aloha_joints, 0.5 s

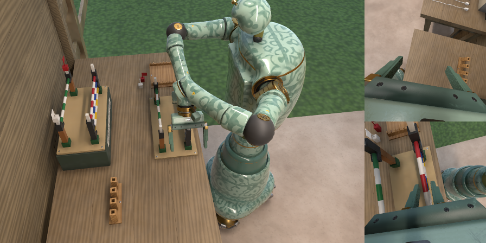R joints 104 -3 -110 97 -123 123 145, 363 -31 123, 0 -50 -87, -100 0 0, 28. L joints 139 56 -121 120 149 -140 17, 397 367 293, 1 50 -87, 100 -1 1, 110. Torso joints 349. Base. Camera 517 1054 1188, -9 -67 -74, -99 14 0
[2.434, 0.983, -2.115, 2.095, 2.599, -2.442, 0.305, 1.00, 1.822, -0.049, -1.915, 1.694, -2.141, 2.139, 2.525, 0.25, 0.349, 0.000, 0.000, 0.000]

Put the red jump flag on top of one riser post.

[2.434, 0.979, -2.115, 2.094, 2.601, -2.441, 0.307, 1.00, 1.896, -0.028, -1.894, 1.713, -2.110, 2.162, 2.455, 0.34, 0.349, 0.000, 0.000, 0.000]
